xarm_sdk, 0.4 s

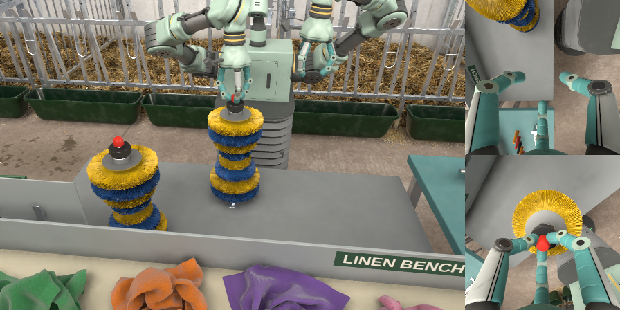R 476 -41 365, 11 4 -99, -96 -26 -12, 15, tips 0 -15 146, 16 6 144, -14 6 143. L 373 170 419, 4 -7 -100, -89 -45 0, 64, tips 0 40 147, 35 -20 146, -35 -20 147. Base. Camera 1411 49 807, -82 -9 -57, -11 99 0
right.set_servo_cartesian([476.3, -41.2, 364.9, -173.1, 0.4, -74.5])
right.set_gripper_position(91)
right.move_thumb(0.0, -14.8, 145.6)
right.move_index(15.8, 6.2, 144.0)
right.move_middle(-13.6, 6.5, 143.4)
left.set_servo_cartesian([372.9, 170.2, 419.0, -179.8, -4.7, -63.2])
left.set_gripper_position(384)
left.move_thumb(0.0, 40.2, 146.8)
left.move_index(34.6, -20.3, 146.4)
left.move_middle(-34.8, -19.9, 146.8)
base.move(0.0, 0.0, 0.0)

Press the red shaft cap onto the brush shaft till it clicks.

right.set_servo_cartesian([478.6, -41.2, 360.2, -173.9, 0.4, -74.4])
right.set_gripper_position(0)
right.move_thumb(0.0, -8.3, 142.0)
right.move_index(6.3, 1.8, 139.3)
right.move_middle(-5.2, 1.9, 138.8)
left.set_servo_cartesian([374.1, 170.1, 418.7, -179.9, -4.5, -63.2])
left.set_gripper_position(383)
left.move_thumb(0.0, 40.2, 146.9)
left.move_index(34.9, -20.5, 146.4)
left.move_middle(-35.3, -19.0, 147.0)
